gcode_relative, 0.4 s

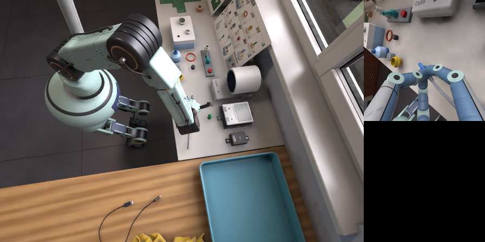R 422 -30 74, 11 70 -70, -11 -69 -71, 1, tips 0 -2 143, 12 4 146, -11 3 146. Base. Camera 352 -428 913, 2 33 -94, 100 2 3

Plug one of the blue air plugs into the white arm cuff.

G91 G1 X-8.8 Y3.1 Z33.0 A-5.2 B1.0 C4.1 S0.0
